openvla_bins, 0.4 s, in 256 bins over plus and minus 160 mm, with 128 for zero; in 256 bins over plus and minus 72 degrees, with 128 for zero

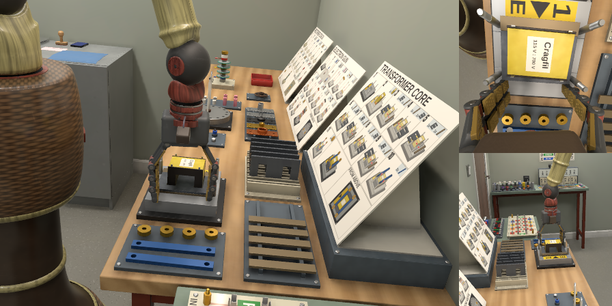R -99 85 898, -8 91 41, 99 4 11, 100. Base. Camera 498, 9 -91 -41

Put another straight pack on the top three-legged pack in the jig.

139 79 99 126 142 134 115 128 128 128
